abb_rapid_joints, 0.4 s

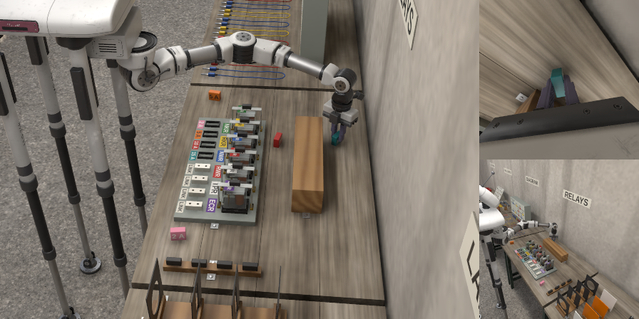R joints -37 90 98 61 86 83 100, 889 74 30, -1 0 -100, 83 -56 -1, 19. Torso joints 672. Base. Camera 731 -1653 1312, -8 77 -63, 100 10 -1
MoveAbsJ [-36.7,89.7,97.9,61.0,86.2,83.4,100.2], vmax, fine, tool0;
g_MoveTo 18.7;
Set_torso [672.3];
Set_base [0.0,0.0,0.0];

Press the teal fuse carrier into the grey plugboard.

MoveAbsJ [-39.7,95.3,94.7,67.0,83.2,88.1,100.0], vmax, fine, tool0;
g_MoveTo 0.0;
